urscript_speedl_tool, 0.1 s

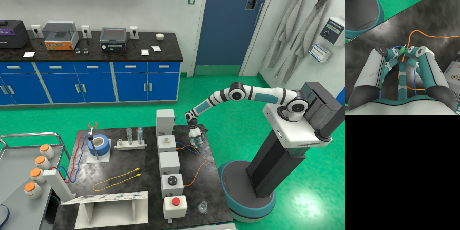R 303 1285 951, 32 75 -57, -94 20 -27, 25, tips 0 -21 146, 19 -6 146, 12 16 146, -12 17 147, -20 -6 147. Base. Camera 1330, 5 71 70, 100 -8 0

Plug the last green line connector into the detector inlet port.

speedl(in_tool([0.013, -0.006, 0.081, -0.15, 0.04, 0.18]), a=5)
rq_move(213)
set_thumb([0.000, 0.000, 0.000])
set_index([0.000, 0.000, 0.000])
set_middle([0.000, 0.000, 0.000])
set_ring([0.000, 0.000, 0.000])
set_little([0.000, 0.000, 0.000])
set_base([0.000, 0.000, 0.00])
